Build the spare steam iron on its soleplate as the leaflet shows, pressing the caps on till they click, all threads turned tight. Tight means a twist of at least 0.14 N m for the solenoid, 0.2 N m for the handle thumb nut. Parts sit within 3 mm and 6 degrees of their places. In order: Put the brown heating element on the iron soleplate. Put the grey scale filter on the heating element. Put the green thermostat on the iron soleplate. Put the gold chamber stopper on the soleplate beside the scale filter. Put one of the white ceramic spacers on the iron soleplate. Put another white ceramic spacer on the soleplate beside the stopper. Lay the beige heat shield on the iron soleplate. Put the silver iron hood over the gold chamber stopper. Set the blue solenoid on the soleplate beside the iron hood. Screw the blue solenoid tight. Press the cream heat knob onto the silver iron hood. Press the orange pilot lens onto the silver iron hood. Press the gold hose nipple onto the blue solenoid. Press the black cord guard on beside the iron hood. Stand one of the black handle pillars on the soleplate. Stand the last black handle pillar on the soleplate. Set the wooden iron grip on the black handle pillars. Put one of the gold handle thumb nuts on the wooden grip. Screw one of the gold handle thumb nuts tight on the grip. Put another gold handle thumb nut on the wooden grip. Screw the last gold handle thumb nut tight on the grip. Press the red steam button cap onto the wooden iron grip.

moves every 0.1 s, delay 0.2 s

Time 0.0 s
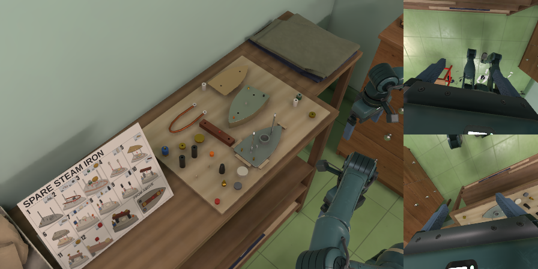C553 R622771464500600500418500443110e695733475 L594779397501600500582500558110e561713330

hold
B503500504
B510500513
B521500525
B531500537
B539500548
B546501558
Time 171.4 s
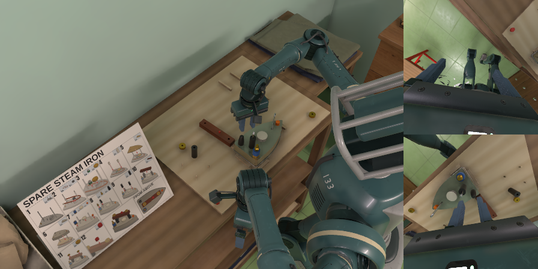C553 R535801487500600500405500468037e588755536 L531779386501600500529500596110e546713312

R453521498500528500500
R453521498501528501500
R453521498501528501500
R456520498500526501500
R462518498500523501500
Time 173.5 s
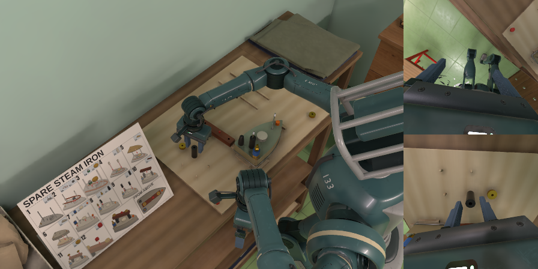C553 R495828485501600500413500549040e562766516 L531779386501600500529500596110e546713312

R500503500
hold
hold
hold
R500493500500500501496
R501484500500501501500
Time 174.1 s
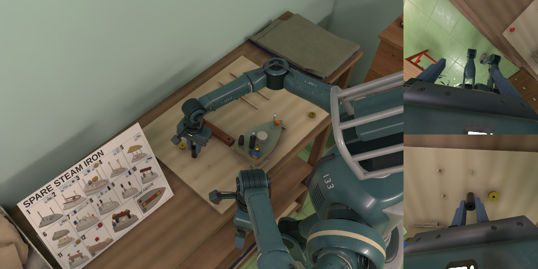C553 R495830485501600500413500549020e562766516 L531779386501600500529500596110e546713312

R504472501500503500500
R509466502500506499500
R521468505500514500500
R534474508500522500500
R541479511499527499500
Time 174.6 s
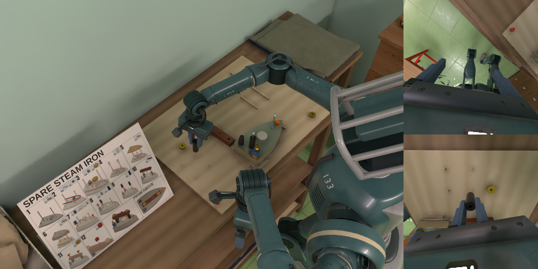C553 R498817485500600500417500556020e567760521 L531779385501600500529500596110e546713312

R544482512499529499500
R546483512500530499500
R547483511500530499500
R546484511500530499500
R546484512500531499500
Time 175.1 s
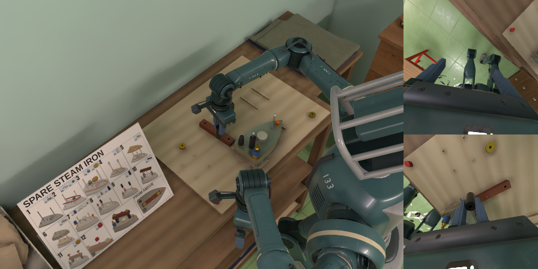C553 R524805492500600500461500592020e586756535 L531779386501600500529500596110e546713312

R546483512500531499500e542492514
R546483511500530499500
R546483511499530499500
R544484511499529500500
R538487510500525500500
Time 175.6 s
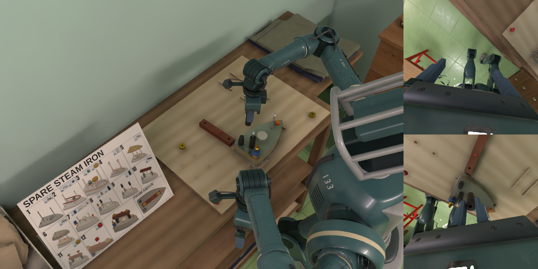C553 R547797498500600500513500599020e609753543 L531779386501600500529500596110e546713312

R530491507500520499500
R518499504500513499500
R508507502500506499500
R503506501
hold
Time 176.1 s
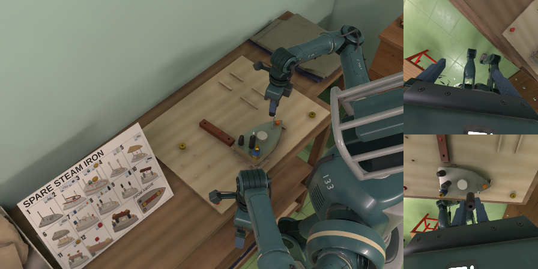C553 R563793502500600500548500588020e624755544 L531779386501600500529500596110e546713312

R500500500
hold
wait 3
R503502505
R505504510501501500500
R506505511
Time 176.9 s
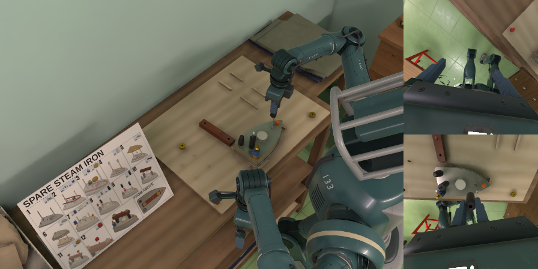C553 R564794503500600500548500588020e625756544 L531779386501600500529500596110e546713312

R505507508
R503509505
R501510502
R500511500
R500510500
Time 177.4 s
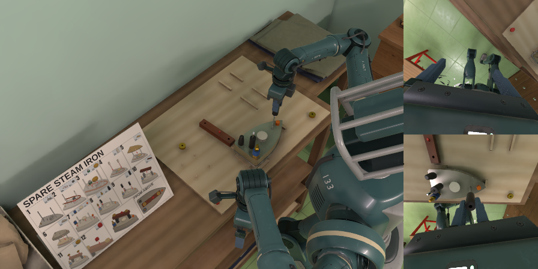C553 R566798507500600501549499587020e630757543 L531779386501600500529500596110e546713312

R500505500
R500501500
hold
hold
R500505500
R500511500
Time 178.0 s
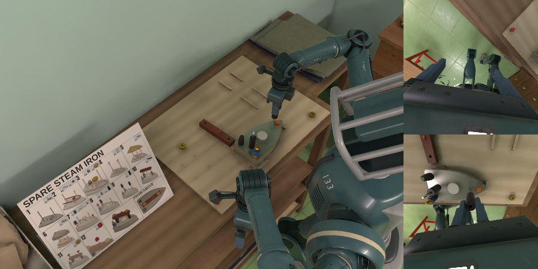C553 R566801507500600501549499587020e630758543 L531779386501600500529500596110e546713312

R500519500
R500525500
R500527500
R500525500
R500519500
